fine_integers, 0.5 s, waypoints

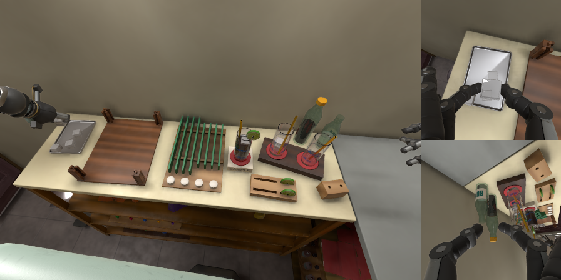R 602 -535 242, 35 60 -72, -87 50 -1, 23, tips 0 -21 145, 23 102 129, 0 20 147, -23 101 130. L 586 674 145, 47 20 -86, 24 -97 -9, 23, tips 0 22 145, 23 -87 141, 0 -19 146, -23 -87 141. Base. Head 8 52. Camera 129 11 721, 61 9 -79, 14 -99 0
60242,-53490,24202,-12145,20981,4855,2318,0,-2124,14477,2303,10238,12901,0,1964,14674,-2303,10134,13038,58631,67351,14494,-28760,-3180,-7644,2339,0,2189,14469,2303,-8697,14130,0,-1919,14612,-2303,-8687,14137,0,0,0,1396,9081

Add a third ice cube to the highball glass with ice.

60258,-53543,24174,-12132,20976,4872,2351,0,-2205,14470,2303,10211,12921,0,2056,14675,-2303,10290,12913,59874,50054,21140,-28795,-3168,-7596,884,0,1251,14106,2303,-8685,14139,0,-393,14095,-2303,-8675,14145,1,-10,-3,1425,9068
